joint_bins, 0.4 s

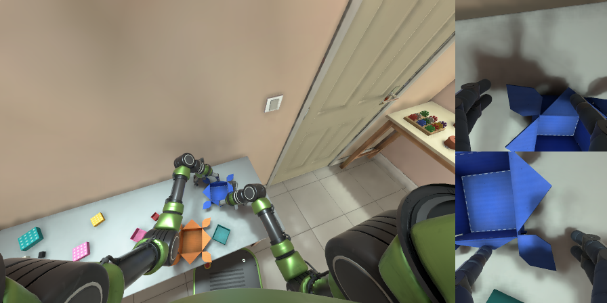R joints -15 -16 109 40 -75 97, 390 -65 44, 18 5 -98, 2 -100 -5, 110, tips 0 -64 146, 12 62 147, -12 63 147. L joints -9 11 81 43 -85 99, 530 62 46, 0 -6 -100, 1 -100 6, 109, tips 0 64 146, 12 -63 146, -12 -62 146. Torso joints 706. Base. Camera 105 -8 903, 59 -6 -81, -11 -99 0

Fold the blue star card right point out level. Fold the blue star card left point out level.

128 127 137 127 123 133 220 128 128 128 128 128 128 128 128 128 128 129 134 128 123 133 217 128 129 128 128 128 128 128 128 128 128 128 128 128
